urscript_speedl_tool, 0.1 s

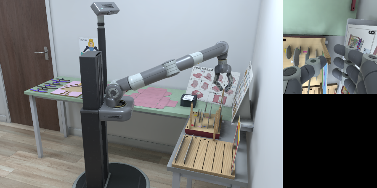R 584 602 1761, 15 99 -5, 93 -16 -32, 14, tips 0 -19 175, 30 17 178, 0 18 178, -30 17 178. Base. Camera 858, 0 35 94, 100 0 0

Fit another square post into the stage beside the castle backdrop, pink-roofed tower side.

speedl(in_tool([-0.005, -0.001, 0.002, 0.00, 0.00, 0.00]), a=5)
rq_move(235)
set_thumb([0.000, 0.010, 0.005])
set_index([0.000, -0.010, 0.005])
set_middle([0.000, -0.027, -0.001])
set_ring([0.000, -0.019, 0.000])
set_base([0.000, 0.000, 0.00])
